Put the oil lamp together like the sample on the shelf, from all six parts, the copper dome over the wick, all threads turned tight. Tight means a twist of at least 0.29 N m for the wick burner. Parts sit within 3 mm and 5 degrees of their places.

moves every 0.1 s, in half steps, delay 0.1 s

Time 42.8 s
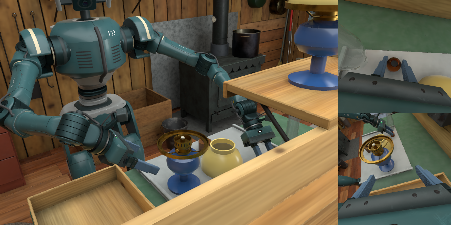C526 R479611409567564538549500413110e384587433 L580656458528568433408500462038e536591559

L500500500500500500490
L500500500500500500490
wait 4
L499486504
L498470507e510478516
L489452504500502500500
L472438499
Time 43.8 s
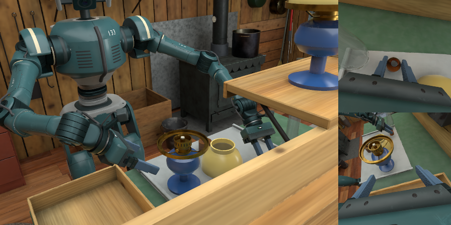C526 R479611409567564538549500413110e384587433 L579650459527568432407500462037e537587562

L452432491500504500500
L437430484500506500500
L432430481500508500500
L431428479500508500500
L430430480501508502500
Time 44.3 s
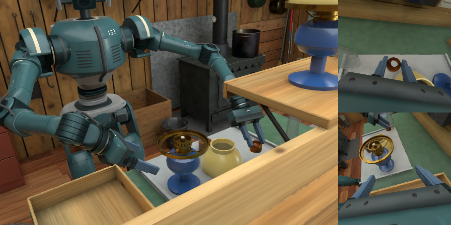C526 R479611409567564538549500413110e384587433 L563630455524568431405500467037e540581567

L430430480501508502500
L430432480500508500500
L427434479500508500500
L425442477500506500500e502480476
L421450479500506500500
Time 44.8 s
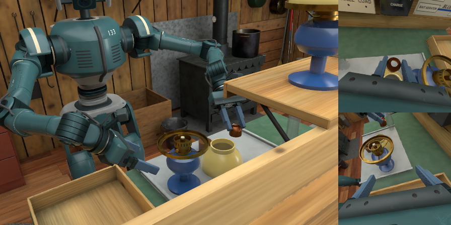C526 R479611409567564538549500413110e384587433 L543612449519568430404500474037e541576563

L414458479500508500500
L411466476501508502500
L407474475501508502500
L405480476500508500500
L406484477500506500500
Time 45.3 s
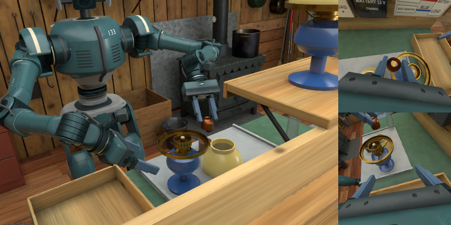C526 R479611409567564538549500413110e384587433 L518603443514569429402500481037e539576551

L413488479500506500500e484498448
L437500484e487500462
L467514490500504500500e492508482
L487520498e496510495
L498514501e498508501
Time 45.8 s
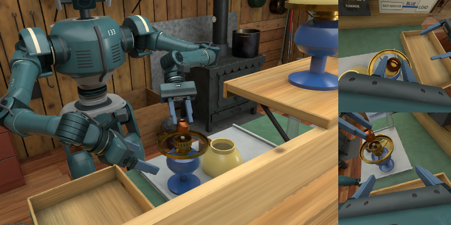C526 R479611409567564538549500413110e384587433 L504604440511569428401500484037e536577543

L500506500e501500502
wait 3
L500500500
hold
hold
L500506500
L501514502
